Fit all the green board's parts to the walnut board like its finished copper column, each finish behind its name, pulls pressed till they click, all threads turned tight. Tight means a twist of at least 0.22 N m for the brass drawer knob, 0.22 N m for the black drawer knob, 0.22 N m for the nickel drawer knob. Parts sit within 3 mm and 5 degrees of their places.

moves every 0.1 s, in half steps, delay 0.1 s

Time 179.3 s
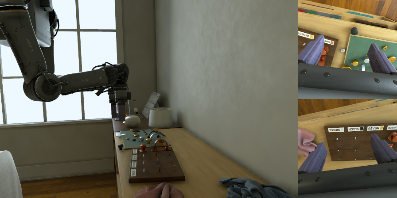C505 R468548514500600500483500599094e412506445 L448557592500600500483500598094e374509541

hold
R501500498
R505500491502502501500
R511498478504504501500
R519496461507506501500
R527496445507510501500
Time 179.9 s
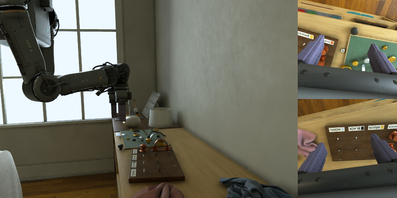C505 R470547511500600502485498599094e409507443 L448557592500600500483500598094e374509541

R533498426508512499500
R536496403510514498500
R538496378507516495500
R536496356502518494500
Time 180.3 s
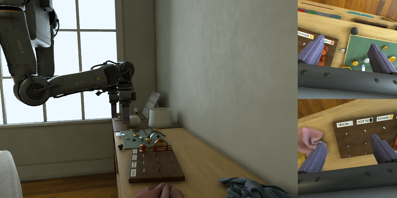C505 R477546492501600510495491599094e402509436 L448557592500600500483500598094e374509541

R528492337499520492500
R520486319495520488500
R507480306489520485500
R496472297484520484500
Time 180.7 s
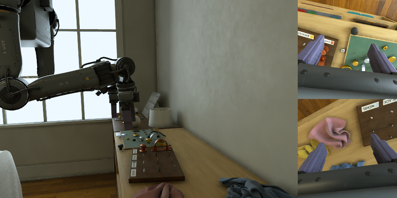C505 R483544454510599507509492599094e390509426 L448557592500600500483500598094e374509541

R484460300479516485500e446494455
R470450310476514485500e448490457
R462444326475512487500e450488454
R458438343472510490500e456486453
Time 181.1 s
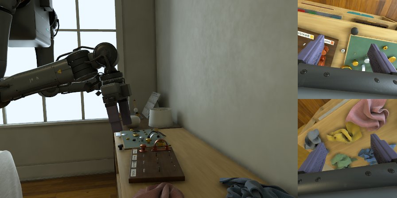C505 R478534411521597491521505598094e379508418 L448557592500600500483500598094e374509541

R459436368474506491500e460486457
R461440393475504492500e465486464
R468450419478504495500e473488470
R477462442484504497500e481490476
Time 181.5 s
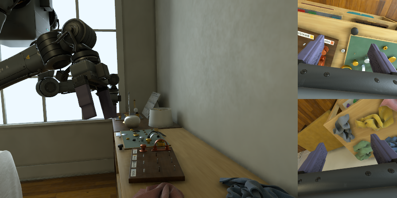C505 R469521384527592471526522594094e371505412 L448557592500600500483500598094e374509541

R487476466491502498500e488492483
R493490486496500499500e493496489
R497498497497500500500e497498495
Re500500497
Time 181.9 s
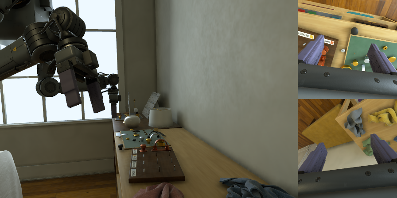C505 R466516377528590466527527592094e370504410 L448557592500600500483500598094e374509541

hold
hold
R502500501 B504501499
B512504498
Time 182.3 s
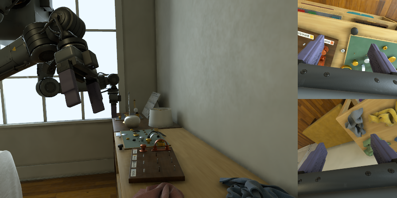C505 R466516377527590465527527592094e370504410 L448557592500600500483500598094e375510541

B522508497
B531512496
B540515494
B547518493
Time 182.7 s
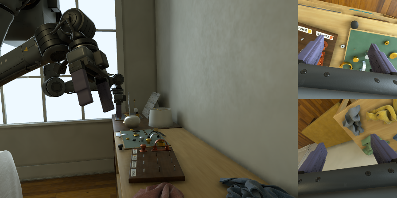C505 R475516382527590465528527592094e381504417 L459557597500600500484500599094e387510548

B553520492
B558521491
B560521491
B561522491
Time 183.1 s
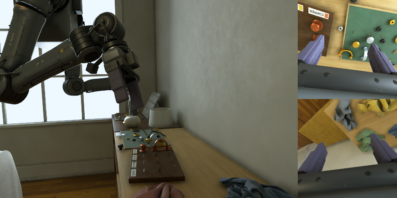C505 R495516393526590464530527591094e403504430 L484557608500600500486500599094e413510561

B561522491
B559522491
B556520492
B550518493
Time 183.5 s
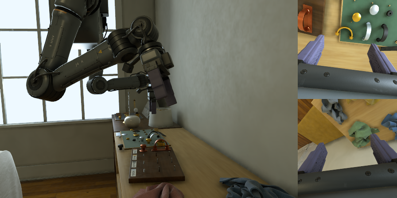C505 R518516404525590464533527590094e426504443 L513557619500600500489500599094e439510574

B544516494
B536513494
B528510495
B518507497
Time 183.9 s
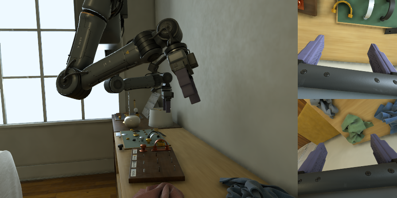C505 R534516411524590463535527590094e441504451 L533557626500600500491500600094e456510582

B508503499
hold
hold
hold
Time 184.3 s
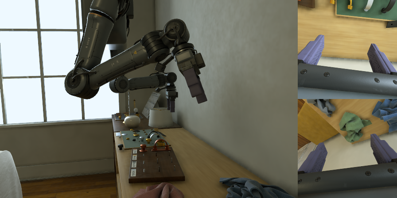C505 R536516412524590463535528590094e442504452 L536557627500600500491500600094e458510583

hold
hold
hold
L496500517500510500460
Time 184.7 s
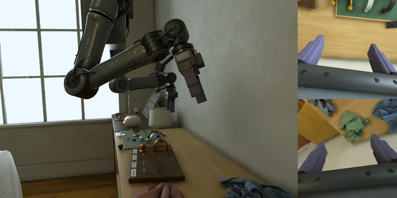C505 R536516412524590463535527590094e442504452 L536557627500600500491500600094e458510583

L491498536500522500460
L486496561500534500460
L481496583500546500460
L475496599500554500473
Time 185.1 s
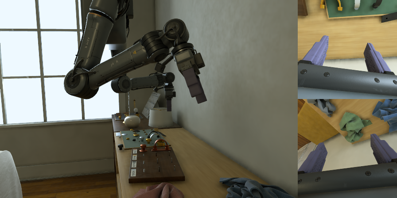C505 R536516412524590463535527590094e442504452 L533557640500600500517500599063e464509584

L475496606500558500500
L473496608500562500500
L473494608503562500500
L473494608503560500500
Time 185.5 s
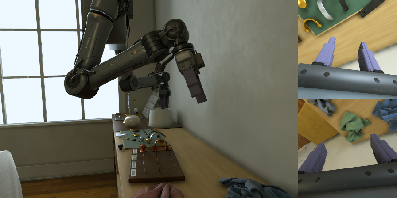C505 R536516412524590463535527590094e442504452 L527556664500600500560500580050e474508595

L473494608500560500500
L475494609500562500500
L475494609503562500500
L473496605503558500500
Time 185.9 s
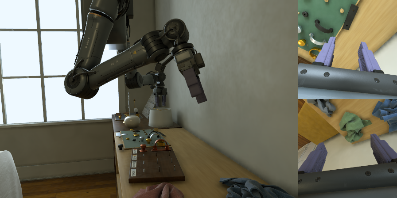C505 R536516412524590463535527590094e442504452 L521555688500600500590500544050e479503614

L474496598500554500500
L481494583500548500500
L485496568501538498500
L487498547501526498500
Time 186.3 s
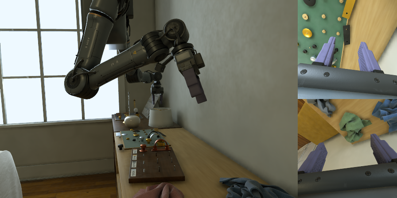C505 R536516412524590463535527590094e443504452 L517554707500600500600500509050e477495634

L490498531502518501500
L497500516
L499500504500502500500
hold
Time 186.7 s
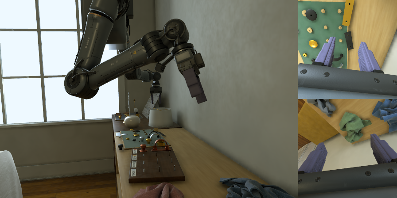C505 R536516412524590463535527590094e442504452 L515554712500600500600500500050e475492638

hold
hold
R500508500e500508500 L500508500e500508500
R500522500e500522500 L500524500e500522500
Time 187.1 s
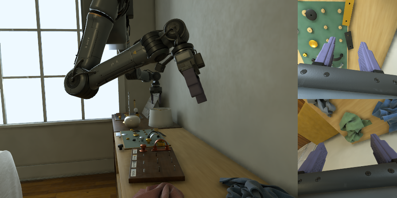C505 R536517412524590463535527590094e442505452 L515554711500600500600500500050e475492638

R500538500e500534500 L500538500e499534502
R500548500e496538499 L500546500e496540502
R500550500e494538501 L502548501e496540502
R498542499e497538500 L500544500e499538502
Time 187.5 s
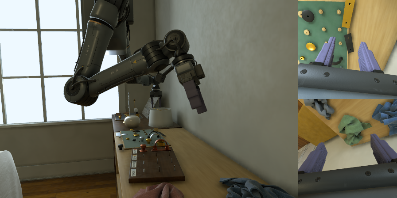C505 R536527412524590463535527590094e442513452 L515564711500600500600500500050e475500639

R500538500e500540500 L500538500e500540500
R500538500e500540500 L500538500e500542500
R500540500e500540500 L500538500e500540500
R500538500e500540500 L500538500e500540500
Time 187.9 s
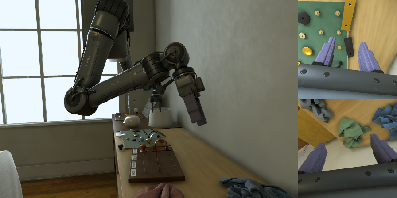C505 R536536412524590463535527590094e441522452 L515573711500600500600500500050e474509639

R500538500e502540501 L500538500e500540500
R500532500e504542501 L500532500e503540497
R500518500e507534501 L500518500e505532497
hold
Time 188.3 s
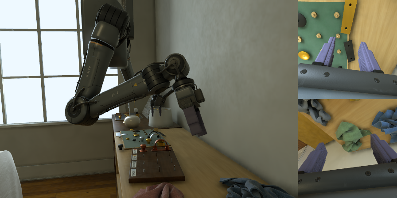C505 R536543412524590463535527590094e442530452 L515580711500600500600500500050e475518638

L502500501
hold
hold
hold
L498516499
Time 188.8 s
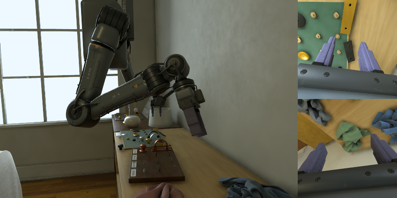C505 R536543412524590463535527590094e443530452 L515580712500600500600500500050e475518638

L498534499
L498554496
L497568495
L495568496
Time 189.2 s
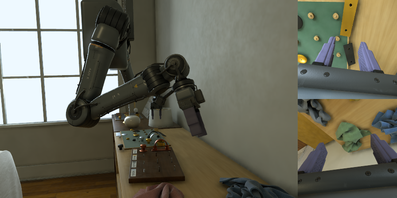C505 R536543412524590463535527590094e443530452 L515589711499600500600501500050e472517641

L494560498
L497544497501500498500
L498526499
L500514500
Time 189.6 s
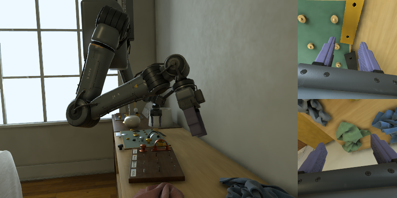C505 R536543412524590463535527590094e443530452 L514601710500600500600500500050e471516642

hold
hold
hold
L501512498
